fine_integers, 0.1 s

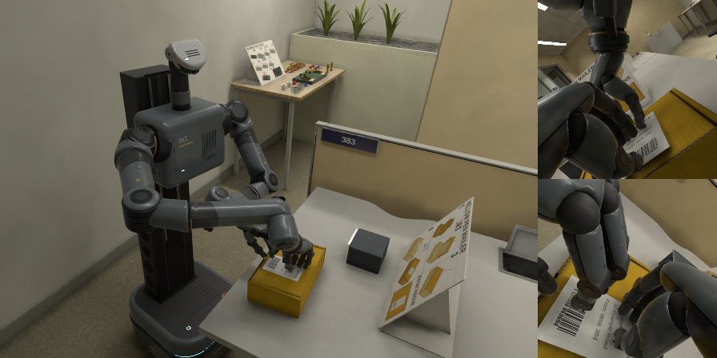R 591 -62 90, 1 1 -100, -8 100 1, 15, tips 17 33 122, 25 64 123, 6 65 124, -14 68 121. L 512 -87 111, 46 13 -88, -86 -19 -48, 18, tips 17 -29 124, 25 -64 124, 6 -64 125, -14 -64 121. Base. Camera 1045 -814 875, -52 70 -49, 78 62 5
59090,-6160,8958,-1225,31325,128,1529,1736,3319,12202,2513,6448,12345,560,6548,12352,-1446,6801,12119,51235,-8704,11107,-21195,16912,-4047,1817,1682,-2918,12378,2503,-6373,12446,560,-6396,12451,-1413,-6434,12102,0,0,0

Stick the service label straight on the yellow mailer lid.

59042,-6458,7926,-1244,31413,49,2409,1649,2644,12375,2499,6634,12410,560,6670,12428,-1481,6792,12122,49754,-9200,11702,-21204,16960,-4004,1835,1674,-2946,12379,2518,-6377,12445,560,-6449,12456,-1455,-6378,12121,4,0,0
